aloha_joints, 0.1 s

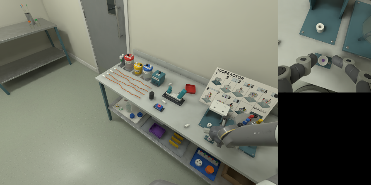R joints 57 40 39 136 38 -29 41, 543 -156 91, 53 -11 -84, -14 -99 3, 29, tips 0 -27 176, 30 125 157, 0 25 178, -30 125 157. Torso joints 788. Base. Camera 17 180 879, 67 20 -71, 28 -96 0
[1.001, 0.701, 0.679, 2.374, 0.660, -0.507, 0.713, 0.19, 0.000, -0.027, 0.176, 0.030, 0.125, 0.157, 0.000, 0.025, 0.178, -0.030, 0.125, 0.157, 0.788, 0.000, 0.000, 0.000]

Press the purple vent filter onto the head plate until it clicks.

[0.997, 0.771, 0.667, 2.363, 0.637, -0.567, 0.734, 0.25, 0.000, -0.032, 0.176, 0.030, 0.124, 0.157, 0.000, 0.029, 0.178, -0.030, 0.124, 0.158, 0.788, 0.000, 0.000, 0.000]
